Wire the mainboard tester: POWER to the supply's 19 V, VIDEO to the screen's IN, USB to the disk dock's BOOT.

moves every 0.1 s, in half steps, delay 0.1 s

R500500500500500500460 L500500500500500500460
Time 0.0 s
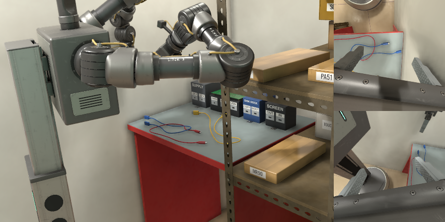C519 R480580616438561548549482586110e543566530 L447616707500600500460500592110e474507667

R487510507503506504460 L505502503502510501460
R467528514506514510460 L514506508503526504460
R447546521507520515460 L520508509504536505460
R435554524509524521460 L522508510504538505460
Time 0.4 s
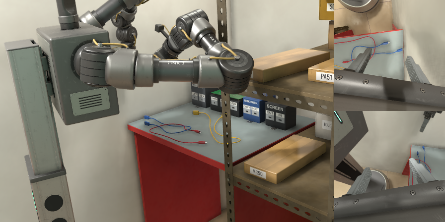C519 R475584618438557554555482582078e542570530 L449616708499600501471498596071e475508666

R426560528508524527460 L521508512505538503461
R424564531509520530471 L521508512505538503500
R424570538506516531500 L521510512504540505500
R430570544502514533500 L521510512504540505500e508512489
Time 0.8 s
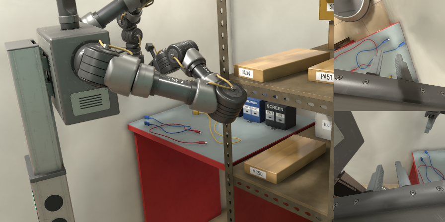C519 R460597624438542566569490571028e536593534 L454618711497600506499494600028e478512662

R436570547500510534500 L521508512505538503500
R436572550497504535500 L523508512505538503500
R438568546492500535500 L521508512504538505500
R444560540492500532500 L522508510504538505500
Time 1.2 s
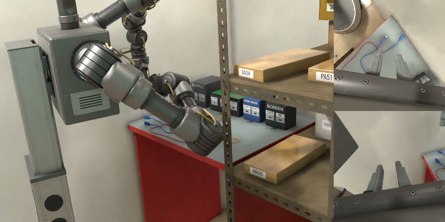C519 R446612634433527569573509567028e519620537 L459620713496599510528491596028e480515659

R450554537498502529500 L524508511504538505500
R456550540507508524500 L524508511505538503500
R460544540512512520500 L521508512505538503500
R460540535510512515500 L521508512505540503500
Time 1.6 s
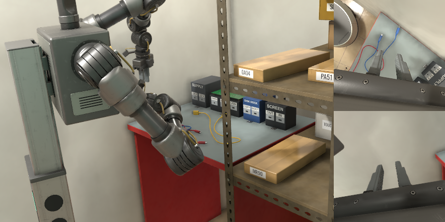C519 R436623642431512571572524565028e502636538 L463622715496599514553490584028e482518657

R471528523507508508500 L516506509503530504500
R488512509
hold
hold
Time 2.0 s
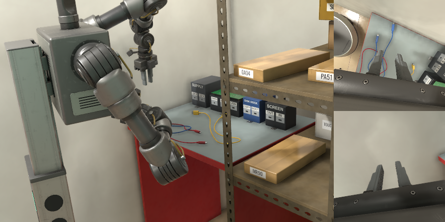C519 R431628647434506575573525563028e489643537 L466623717497599516567490574028e483521656

hold
L500500500
Le496492503
Le487472511
Le478458520
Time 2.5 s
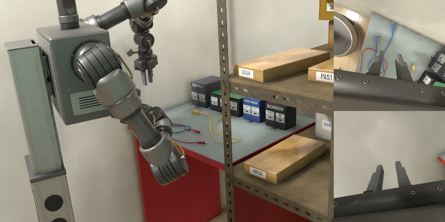C519 R431628646434506575573525563028e490643537 L466623717497599517567490574028e483520656

Le474452527
Le474456527
Le481470517
hold
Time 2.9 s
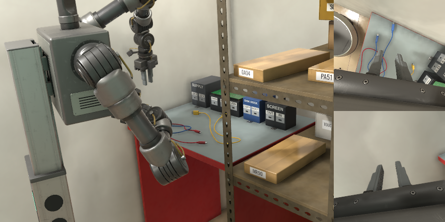C519 R431628646434506575573525563028e490643537 L466623717497599517567490574028e478511661

hold
R500498500
hold
hold
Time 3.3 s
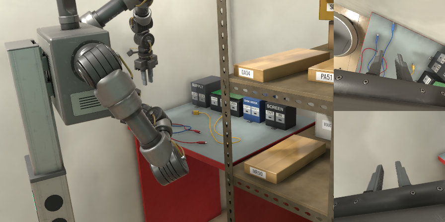C519 R431628646434506575573525563028e490643537 L466623717497599516567490574028e477510662

B501500494
B504500482
R503500499 B507500466
L506500497 B509500452
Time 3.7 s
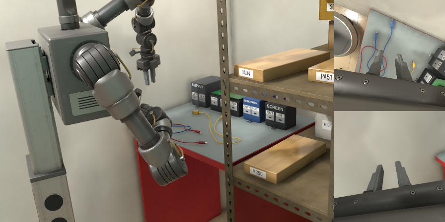C519 R434628646436506577576525561028e489643535 L471623715498599516569490572028e479510661

R505500498500502500500 B511499441
B513499433
R499500497 B514499430
B515499428
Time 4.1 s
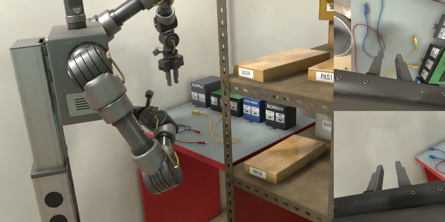C519 R451628641452506588586525545028e485643523 L500623702501599517581490558028e496510648

B514499431
B513499435
B511499444
B509500455
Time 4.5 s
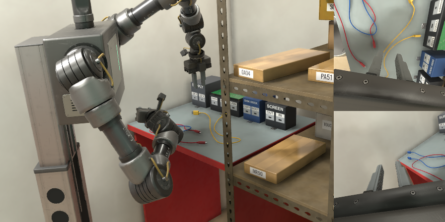C519 R467628633471506595593525527028e476643510 L528623682504599516591490540028e514510630

B506500469
B503500484
R497500505 L497500505
hold
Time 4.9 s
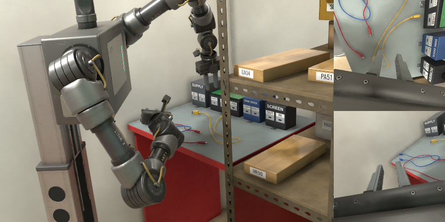C519 R473628628479506598595525519028e471643504 L538623673505599516594490532028e521510620

hold
hold
hold
R509502505499500502497 L506512515500514500496
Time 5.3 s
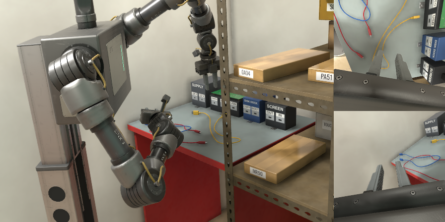C519 R473628629479506598595525519028e471643505 L538623674505599516594490533028e521510620

R517504511 L510524533498530499500
R521504516497500501500 L511530542498538499500
R522502519496500503500 L513528546500538500500
R522500519498502504500 L513524546501538498500
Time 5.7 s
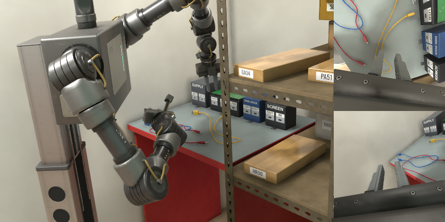C519 R476628631478507597595526519025e473643506 L540628680509599514599490512024e524513627

R522500519498502504500 L511522547504540497500e526540539
R522502519 L512522550505540498500e525544534
R523502520499500502500 L512526552505538498500
R527504517498502504500 L516530554505538498500
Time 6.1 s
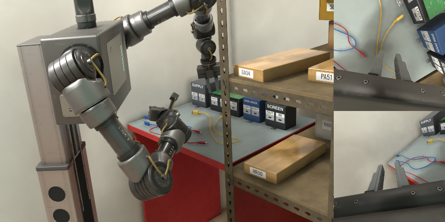C519 R481629635479508597594528518025e477641511 L542633690513598513598489483024e530521636

R525506516 L515534552507538499500
R526510510500502504500 L514538549511538501500
R529512505 L517542544511536501500
R529516497501502503500 L518550537512536502500
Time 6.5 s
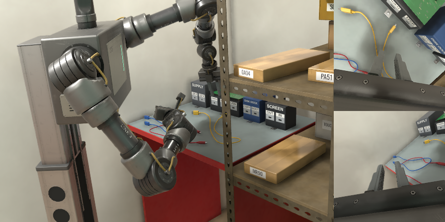C519 R487630638480508598594531517025e479640514 L545640701517598515590491457024e534529645

R528520495501502503500 L519558531514536503500
R528522490500504504500 L516564525516536504500
R528520490500504504500 L516564520516534504500
R524518493503502504500 L513560514515530506500
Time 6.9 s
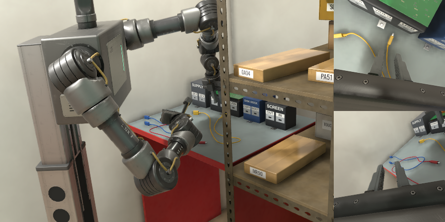C519 R493634637482507598593533515025e480639513 L549653708518596520575499434024e537543648

R523514496503502504500 L509552512513524505500
R514508499 L505530507510514503500
L501510503504504502500
hold
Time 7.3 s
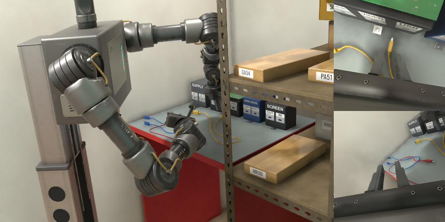C519 R497637637483506598592535514025e481639513 L551662710518595525565508424024e538555646

hold
hold
hold
L504516505
L507532508e499542502
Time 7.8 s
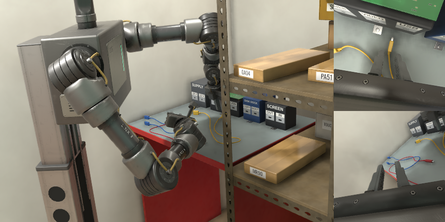C519 R497637637483506598593535514025e481639513 L551662710518595525565507425024e538555645

L509540509e499552502
L509536509e499538506
L507528508501502498500
L504520505
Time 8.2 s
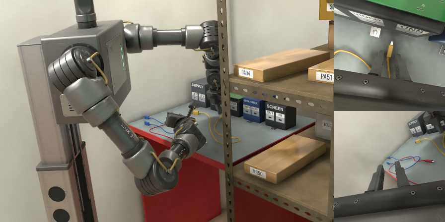C519 R497637637483506598593535514025e481639513 L553669712518595525565507424024e538563646

hold
L500504500
L500500500
L500500500500500500476
